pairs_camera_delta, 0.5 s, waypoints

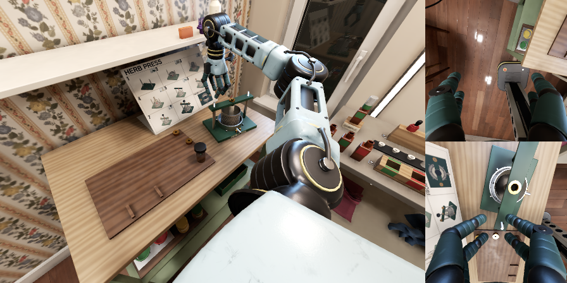R 12 -203 669, 0 69 73, 70 52 -49, 30, tips 19 -23 130, 19 23 130, -19 23 130, -19 -22 131. L -412 275 157, 0 69 72, 56 -60 57, 112, tips 19 66 131, 19 -66 131, -19 -66 131, -19 66 131. Base. Head -56 47. Camera 549, 0 -69 -73

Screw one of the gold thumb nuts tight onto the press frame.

R: position x=-122 y=+36 z=-15 rotation rx=+0.0 ry=-19.1 rz=-20.1 grip=-1 thumb thumb_x=+0 thumb_y=+1 thumb_z=+1 index index_x=+0 index_y=+0 index_z=+0 middle middle_x=+0 middle_y=+0 middle_z=+0 ring ring_x=+0 ring_y=+0 ring_z=+0 | L: position x=+0 y=+0 z=+0 rotation rx=+0.1 ry=+0.0 rz=+0.0 | base forward=+0 left=+0 turn_left=+0.0
